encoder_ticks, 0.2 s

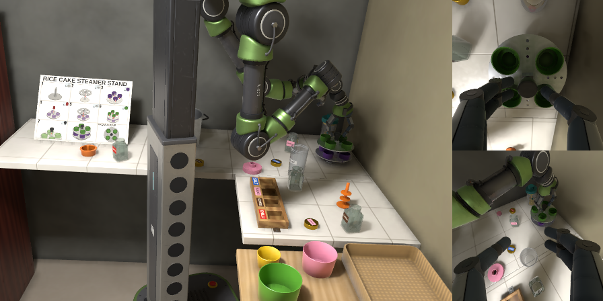R joints -6 -5 138 66 -108 69, 431 -20 1246, 54 55 -64, 72 -70 0, 54, tips 0 -36 145, 12 35 147, -12 35 146. L joints -8 29 68 11 -59 162, 701 111 1030, 0 0 -100, 92 -40 0, 43, tips 0 30 145, 12 -30 147, -12 -30 146. Torso joints 817. Base. Camera -481 -1343 1708, 36 84 -41, 93 -37 8
1981,1993,3623,2801,819,2828,54,0,-36,145,12,35,147,-12,35,146,1953,2380,2820,2178,1381,3894,43,0,30,145,12,-30,147,-12,-30,146,817,0,0,2048

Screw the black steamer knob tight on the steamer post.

1981,1993,3623,2801,819,2828,54,0,-36,145,12,35,147,-12,35,146,1954,2379,2821,2178,1380,3894,42,0,28,145,12,-27,147,-12,-28,146,817,0,0,2048
